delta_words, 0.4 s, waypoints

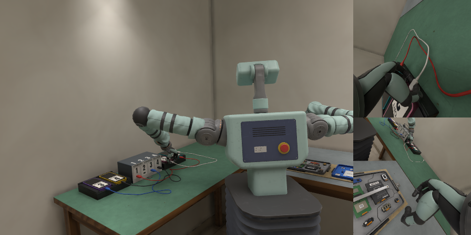R 686 432 1564, -2 100 -5, -92 0 39, 18, tips 14 18 90, 14 60 92, 6 37 62. L -57 535 1541, -19 97 15, -72 -4 -69, 5, tips 18 -25 91, 15 -49 92, 5 -38 53. Base. Camera 566, -1 17 99, 100 5 0

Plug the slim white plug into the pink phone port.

R right 0 tipaway 0 open 1t500500500i500500500m500500500 L down 3 tipaway 0 open 7t497503500i499493500m500501506 B500500500
